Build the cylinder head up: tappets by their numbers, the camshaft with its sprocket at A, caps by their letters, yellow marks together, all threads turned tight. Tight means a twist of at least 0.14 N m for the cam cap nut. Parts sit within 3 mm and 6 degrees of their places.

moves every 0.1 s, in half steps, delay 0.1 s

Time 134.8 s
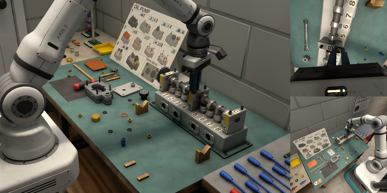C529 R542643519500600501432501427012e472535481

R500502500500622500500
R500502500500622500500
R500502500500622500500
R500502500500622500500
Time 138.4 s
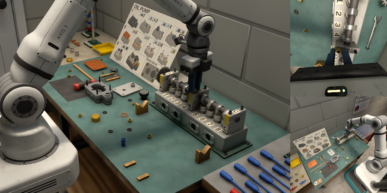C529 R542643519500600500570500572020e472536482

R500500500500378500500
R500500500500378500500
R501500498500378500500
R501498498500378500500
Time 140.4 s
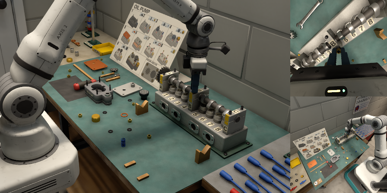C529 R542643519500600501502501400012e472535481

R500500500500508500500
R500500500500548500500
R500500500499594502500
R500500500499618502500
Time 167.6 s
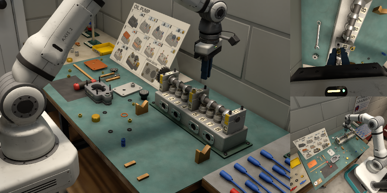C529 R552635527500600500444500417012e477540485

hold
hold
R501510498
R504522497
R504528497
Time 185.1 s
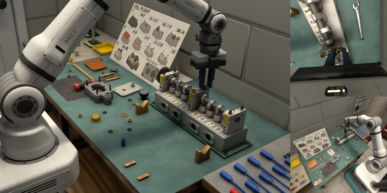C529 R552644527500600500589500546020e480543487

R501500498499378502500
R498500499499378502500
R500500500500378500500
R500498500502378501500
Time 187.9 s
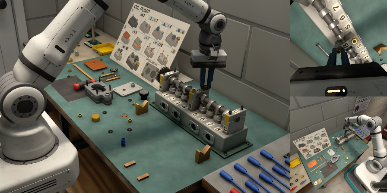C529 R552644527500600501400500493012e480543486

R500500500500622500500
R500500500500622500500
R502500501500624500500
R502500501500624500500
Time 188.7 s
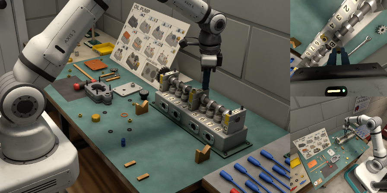C529 R552644527500600501522499598012e480543486

R500500500500622500500
R500500500500622500500
R500500500500622500500
R500500500500622500500
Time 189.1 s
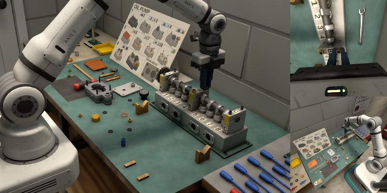C529 R552644527500600501589500547012e480543486

R500500500500622500500
R500500500500622500500
R500500500500622500500
R500500500500614500500
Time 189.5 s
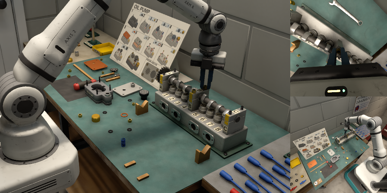C529 R552644527500600501593500462012e480543486

R500500500500574500500
R500500500500530500500
hold
hold
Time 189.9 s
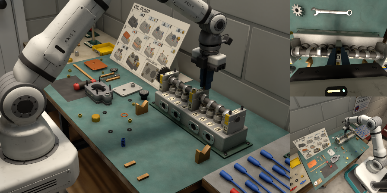C529 R553644527500600501567501426012e480543486

R500500500500500500510
R500500500500500500508
hold
hold
R500498500500492500500
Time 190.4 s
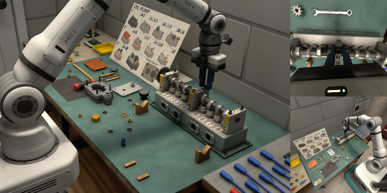C529 R553644527500600501567501426020e480543486

R498498499500452500500
R498500499500406500500
R500500500500382500500
R500500500499378502500
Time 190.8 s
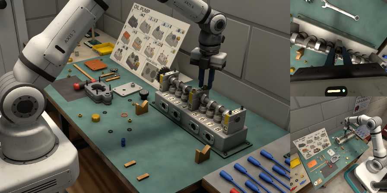C529 R552644527500600501592500462020e480543486

R500500500499378502500
R498500499501378503500
R500498500502378501500
R501498498500378500500
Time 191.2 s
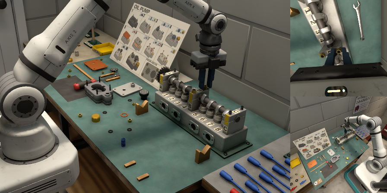C529 R552644527499600500589501546020e480543487

R500500500500378500500
R500500500500378500500
R500500500500378500500
R498500499500378500500
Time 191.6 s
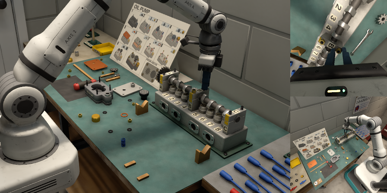C529 R553644527500600500522500598020e480543487

R498500499499378502500
R501500498499378502500
R500500500500378500500
R500498500500378500500
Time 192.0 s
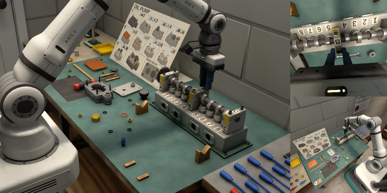C529 R552644527500600499448501586020e480543487

R500498500500378500500
R500500500500378500500
R500500500502378501500
R500498500502378501500
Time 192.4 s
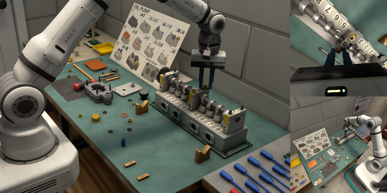C529 R552644527501600500400501505020e479543487

R500498500500378500500
R500500500500378500500
R500500500500378500500
R500500500500386500486
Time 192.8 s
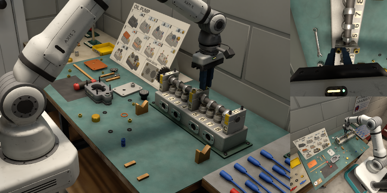C529 R552644527500600501432501426020e480543486

R500500500500426500500
R500500500500470500500
hold
R500498500
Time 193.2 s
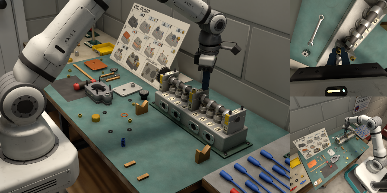C529 R552644527500600501470501404013e480543486

hold
R500498500500508500500
R500498500500548500500
R500500500500594500500
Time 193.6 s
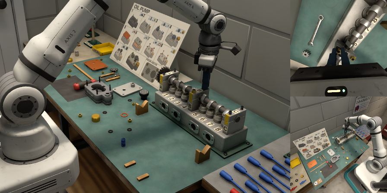C529 R552644527500600501465501406012e480543486

R500500500500618500500
R500500500500622500500
R500500500500622500500
R500500500500624500500
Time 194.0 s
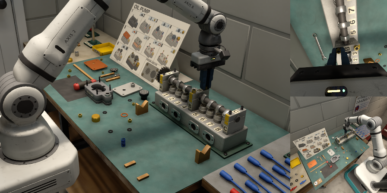C529 R552644527500600501408501462012e480543486

R500500500500624500500
R500498500500624500500
R500498500502622501500
R500498500502622501500
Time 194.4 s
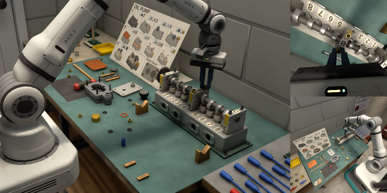C529 R552644527500600501412500547012e480543486

R500500500500622500500
R500500500500624500500
R500500500500624500500
R500500500500624500500
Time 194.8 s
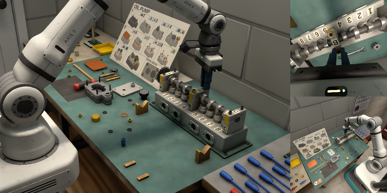C529 R552644527500600501480499598012e480543486

R500500500500622500500
R500500500500622500500
R500500500502622501500
R500500500502624501500
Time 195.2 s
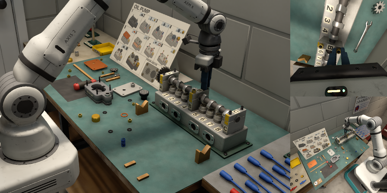C529 R552644527500600501553499585012e480543486

R500500500500624500500
R500498500499622502500
R500498500500622500500
R500498500500616500500
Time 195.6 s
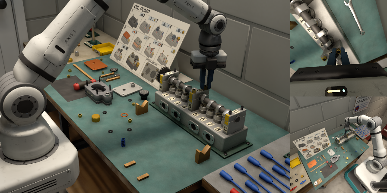C529 R552644527500600501600500502012e480543486

R500498500500576500500
hold
R500500500500506500500
hold
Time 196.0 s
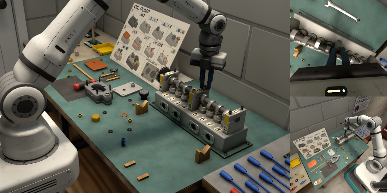C529 R552644527500600501591500460013e480543486

R500500500500502500510
R500500500500502500507
hold
hold
R498496499
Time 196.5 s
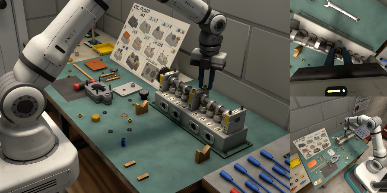C529 R553644527500600501591500459020e480543486

R498482499500498500500
R494468499500490500500
R474460498500464500500
R452466498500434500504
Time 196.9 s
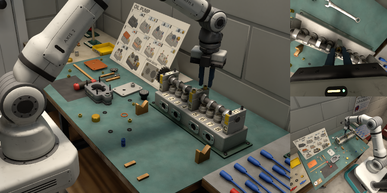C529 R552642527500600501592500460020e479542486

R438484498500416500500
R434506497500408500500
R433520499499406502500
R431520498499406502500
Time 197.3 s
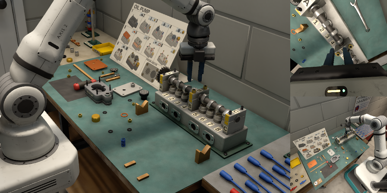C529 R542637526500600501600500506024e470535484

R431518498499406502500
R432518497500406500500
R432520497502404501500
R432520497501404503500
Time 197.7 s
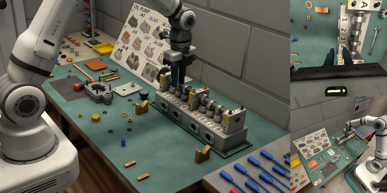C529 R527642526500600500568500573024e463531483

R434520497499406502500
R434520497500406500500
R434520497500406500500
R432518497500406500500
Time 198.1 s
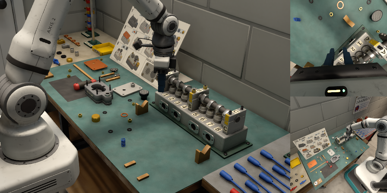C529 R513646525500600500506500600024e456527482

R433520499499404502500
R432522497499404502500
R434532497502406501500
R436542498502410501500
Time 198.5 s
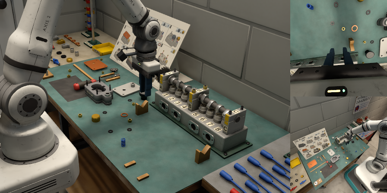C529 R499651525500600499442500581024e451525482

R447560498500426500500
R462574499499446502500
R480566499499470502500
R491548500
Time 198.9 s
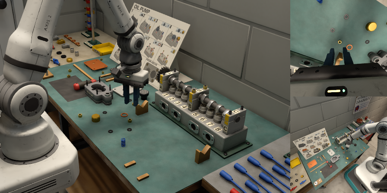C529 R488663524500600500408500540024e451527487

R498524499
hold
hold
hold
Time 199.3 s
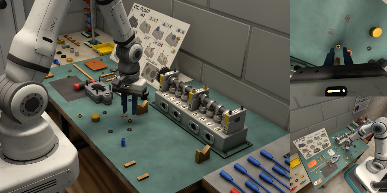C529 R487669524500600500407500536024e455530491

R500508500
R500520500
R499532497
R499536497
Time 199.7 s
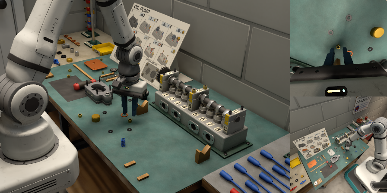C529 R487672524500600500407500536024e456531492

R501532498
R500522500501500498482
R500512500
hold
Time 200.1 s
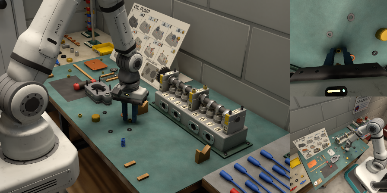C529 R487678524500600500407500536024e460534495

hold
hold
hold
R500496500
R500482500
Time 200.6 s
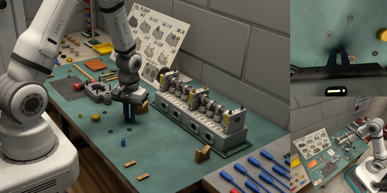C529 R487678524501600500407500536012e460535496

R500464500
R503438504500494500500
R509416509499484502500
R519404519499470502500
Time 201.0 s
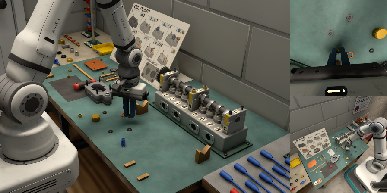C529 R487671524501600500406501535012e456531491

R530404529500456500500
R543410543500436500500
R554418552500420500500
R562434559500410500500
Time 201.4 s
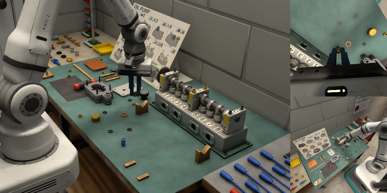C529 R493651530500600500400500504012e448525484

R562446559500406500500
R561452561500406500500
R561454561502406501500
R561458561503406499500
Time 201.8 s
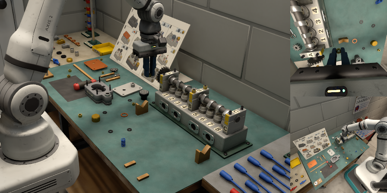C529 R505639542500600500419500442012e452527487

R558466557503412499500
R541490539501438498500
R521516520500466500500
R506518505
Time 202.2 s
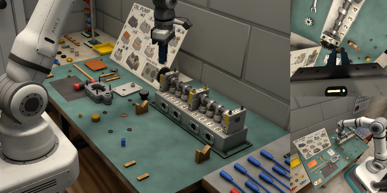C529 R516632553500600501464501407012e458532493

R499508502
R498500499
hold
R500502500
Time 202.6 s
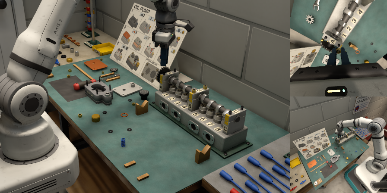C529 R517635554500600501470501405012e459533494

R501512498
R501522498
R501526498
R500524500
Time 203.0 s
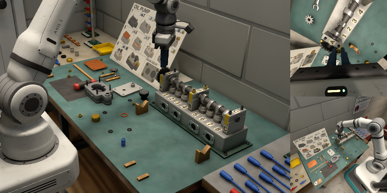C529 R517637554500600501469501405012e460534495

R500520500
R500518500
R500516500
R500514500502506501500
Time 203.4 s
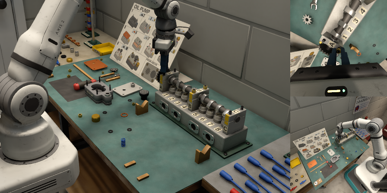C529 R517641554500600501469501405012e461535496

R500508500502544501500
R500502500500588500500
R500502500500610500500
R500502500500616500500
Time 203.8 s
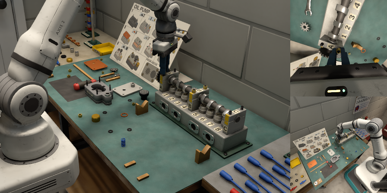C529 R517643554500600501442501418012e462536496

R500502500500616500500
R500502500500616500500
R500502500500616500500
R500502500500616500500
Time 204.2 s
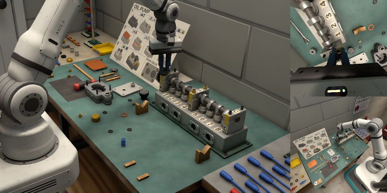C529 R517643554501600501401501486012e462536496

R500502500502616501500
R500502500502616501500
R500502500500616500500
R500500500499616502500
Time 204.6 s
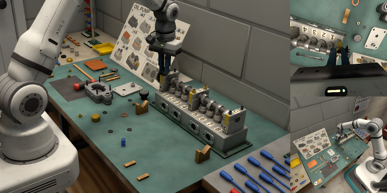C529 R517643554501600501423500564012e461536496

R500500500501616503500
R500500500502616501500
R500500500500616500500
R500500500500614500500
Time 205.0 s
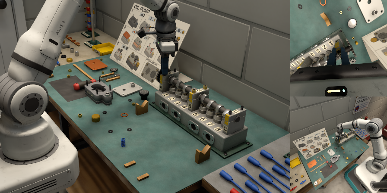C529 R518643554500600501495499600012e462536496

R500500500500614500500
R500500500500616500500
R500500500500616500500
R500500500500614500500
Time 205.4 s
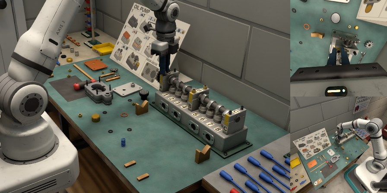C529 R517643554500600500569500572012e462536497

R500500500500614500500
R500500500500616500500
R500498500500616500500
R500498500500608500500
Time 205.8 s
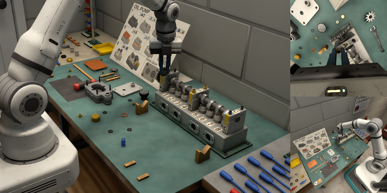C529 R517643554500600500600500498012e462536497

R500498500500570500500
hold
hold
hold
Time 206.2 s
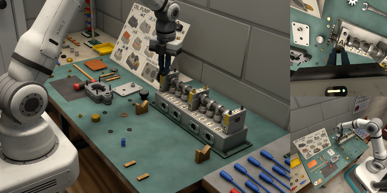C529 R517643554500600500586501449012e462536497

R500498500500500500510
R500498500500500500508
hold
hold
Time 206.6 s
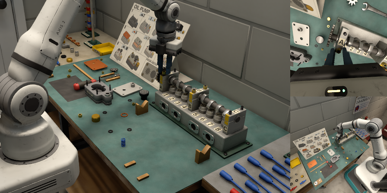C529 R517643554500600500586501449022e462536497

R498500499500474500500
R498500499500428500500
R500500500500394500500
R500500500500380500500
